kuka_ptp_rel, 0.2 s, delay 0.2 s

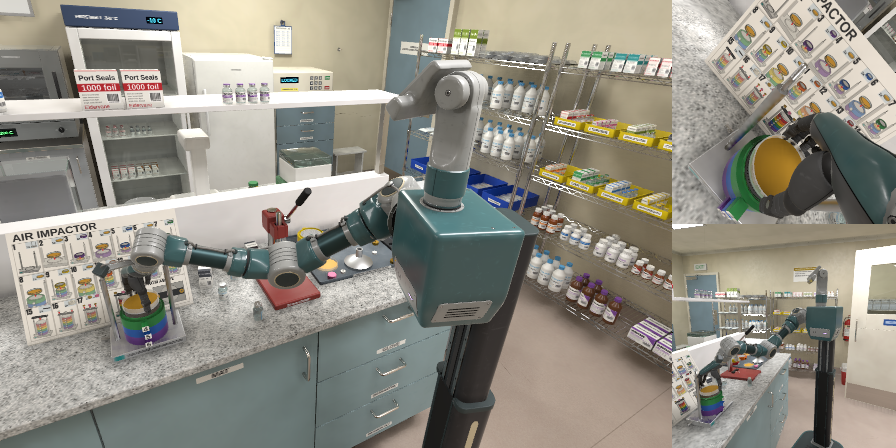R joints 51 12 -16 62 -10 -90 56, 713 -267 135, -1 1 -100, 61 -79 -1, 80, tips 15 0 124, 21 95 126, 4 95 125, -13 89 121, -28 91 109. Torso joints 838. Base. Camera 370 620 789, -17 -88 -45, -99 16 5

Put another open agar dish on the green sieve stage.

PTP_REL {A1 -0.20, A2 -0.09, A3 -0.04, A4 -0.39, A5 -0.10, A6 0.52, A7 0.22}
GRIP(64.7)
